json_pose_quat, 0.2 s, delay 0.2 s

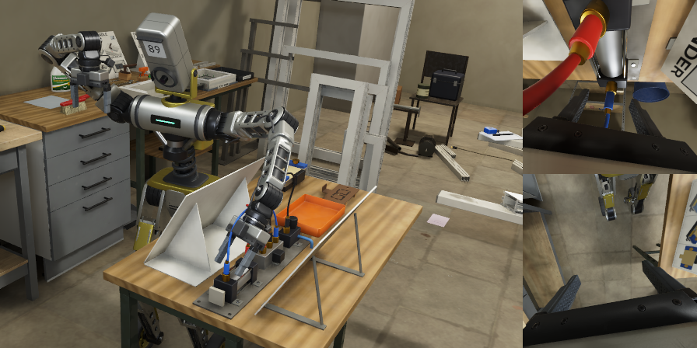R 297 -168 371, 0 0 -100, 0 100 0, 110. L 582 458 106, 55 -27 -79, 45 89 1, 72. Base. Camera 1749 922 865, -88 -30 -37, -35 93 7
{"right": {"position": [0.297, -0.168, 0.371], "rotation": [0.001, 0.000, -1.000, -0.001], "gripper": 0.110}, "left": {"position": [0.582, 0.458, 0.106], "rotation": [0.317, 0.219, 0.920, -0.069], "gripper": 0.072}, "base": [0.000, 0.000, 0.000]}

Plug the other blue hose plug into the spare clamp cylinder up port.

{"right": {"position": [0.297, -0.168, 0.370]}, "left": {"position": [0.576, 0.475, 0.108], "rotation": [0.316, 0.219, 0.921, -0.069]}}
